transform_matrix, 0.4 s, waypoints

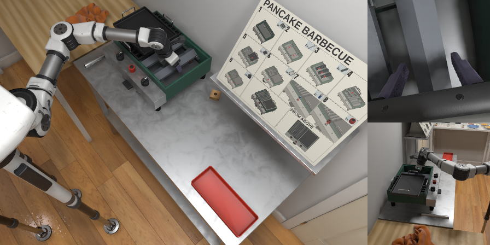R 833 -177 107, 33 -8 -94, -25 -97 -1, 74. Base. Camera 158 -706 1133, 39 27 -88, 58 -82 0
matrix: 0.909 -0.253 0.330 0.833 -0.240 -0.967 -0.080 -0.177 0.339 -0.007 -0.941 0.107; gripper: 0.074
base: 0.000 0.000 0.000

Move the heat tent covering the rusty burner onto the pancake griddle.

matrix: 0.910 -0.253 0.330 0.834 -0.240 -0.967 -0.080 -0.178 0.339 -0.007 -0.941 0.108
